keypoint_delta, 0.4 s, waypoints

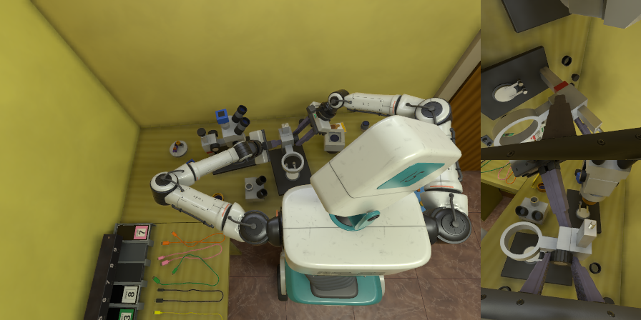R 82 1062 634, -56 82 -9, -17 -1 99, 43. L -5 1062 618, 49 71 51, -14 -51 85, 0. Base. Camera 1240, -14 88 45, 99 16 0

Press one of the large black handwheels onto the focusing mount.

R490500498499500510503500491 L508500502499497503500502495 B500500500
